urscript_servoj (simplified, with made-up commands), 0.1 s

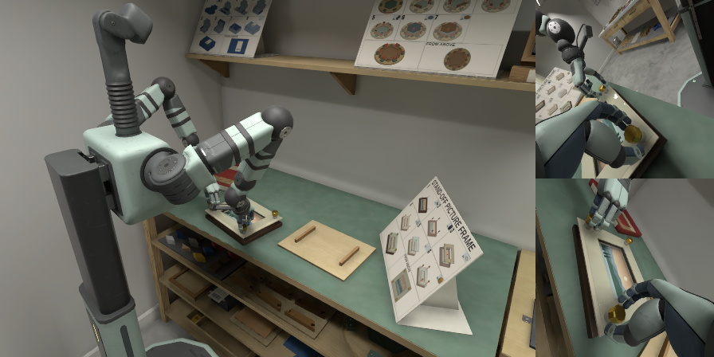R joints 118 18 21 138 3 47 -42, 364 -103 930, 0 0 -100, 86 51 0, 36, tips 13 15 104, 20 64 105, 5 63 105, -8 34 55. L joints 120 20 11 117 -15 -14 -105, 373 115 930, 0 1 -100, 13 99 1, 36, tips 13 -15 104, 20 -64 105, 5 -64 105, -8 -34 55. Torso joints 826. Base. Camera -276 -909 1617, 62 65 -43, 72 -69 -1
right: servoj([2.0575, 0.3163, 0.3632, 2.4049, 0.0579, 0.8191, -0.7329])
right: rq_move(140)
right: set_thumb([0.013, 0.015, 0.104])
right: set_index([0.020, 0.064, 0.105])
right: set_middle([0.005, 0.063, 0.105])
right: set_ring([-0.008, 0.034, 0.055])
left: servoj([2.1024, 0.3561, 0.1964, 2.0417, -0.2584, -0.2522, -1.8320])
left: rq_move(142)
left: set_thumb([0.013, -0.015, 0.104])
left: set_index([0.020, -0.064, 0.105])
left: set_middle([0.005, -0.064, 0.105])
left: set_ring([-0.008, -0.034, 0.055])
set_torso([0.826])
set_base([0.000, 0.000, 0.0000])

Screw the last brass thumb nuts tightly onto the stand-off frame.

right: servoj([2.0577, 0.4347, 0.3139, 2.3617, -0.1087, 0.6205, -1.1344])
right: set_thumb([0.013, 0.014, 0.104])
right: set_ring([-0.008, 0.034, 0.056])
left: servoj([2.1129, 0.4060, 0.1960, 2.1250, -0.2500, -0.0732, -1.7178])
left: rq_move(141)
left: set_index([0.020, -0.063, 0.105])
left: set_middle([0.005, -0.064, 0.106])
left: set_ring([-0.008, -0.033, 0.055])
